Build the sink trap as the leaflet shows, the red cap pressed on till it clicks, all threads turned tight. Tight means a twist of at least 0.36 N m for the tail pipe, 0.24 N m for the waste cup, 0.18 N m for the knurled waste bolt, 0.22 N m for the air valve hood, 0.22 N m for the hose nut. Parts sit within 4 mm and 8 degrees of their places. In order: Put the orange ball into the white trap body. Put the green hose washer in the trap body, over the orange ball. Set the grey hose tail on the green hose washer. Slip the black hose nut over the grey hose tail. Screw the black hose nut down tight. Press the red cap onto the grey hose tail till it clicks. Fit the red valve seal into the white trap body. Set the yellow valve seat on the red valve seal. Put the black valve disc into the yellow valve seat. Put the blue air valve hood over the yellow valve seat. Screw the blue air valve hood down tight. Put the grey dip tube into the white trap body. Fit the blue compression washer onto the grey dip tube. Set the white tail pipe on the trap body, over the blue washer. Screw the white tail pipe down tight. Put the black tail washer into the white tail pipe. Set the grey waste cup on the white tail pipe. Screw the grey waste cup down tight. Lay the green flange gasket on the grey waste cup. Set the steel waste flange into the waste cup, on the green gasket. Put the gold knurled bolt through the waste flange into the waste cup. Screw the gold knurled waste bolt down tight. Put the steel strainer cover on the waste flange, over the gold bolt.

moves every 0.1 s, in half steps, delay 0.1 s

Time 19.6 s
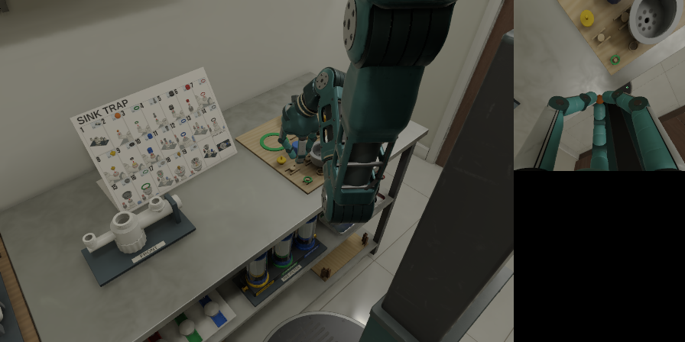C542 R521655433501600501591500458010t500487652i512507653m490506652e540626366

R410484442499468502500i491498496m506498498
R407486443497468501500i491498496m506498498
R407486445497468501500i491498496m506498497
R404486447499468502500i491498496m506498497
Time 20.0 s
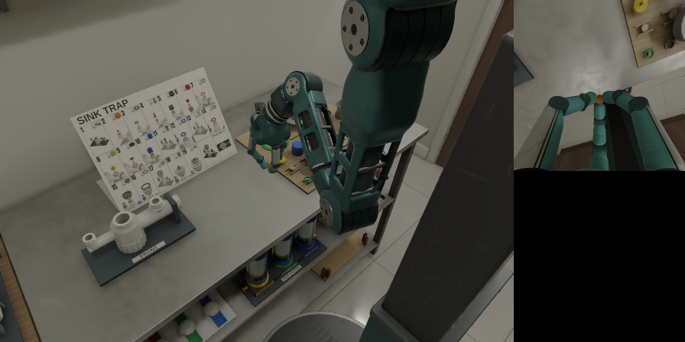C542 R502652421501600500598499479009t500487652i512507652m490506652e539626363

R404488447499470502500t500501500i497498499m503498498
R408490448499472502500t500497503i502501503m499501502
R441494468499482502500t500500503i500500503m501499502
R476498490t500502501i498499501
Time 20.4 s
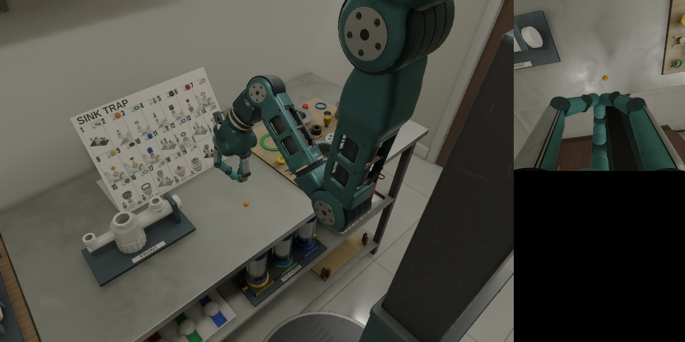C542 R482649409501600500600499502002t500490651i508504651m493504651e536626366

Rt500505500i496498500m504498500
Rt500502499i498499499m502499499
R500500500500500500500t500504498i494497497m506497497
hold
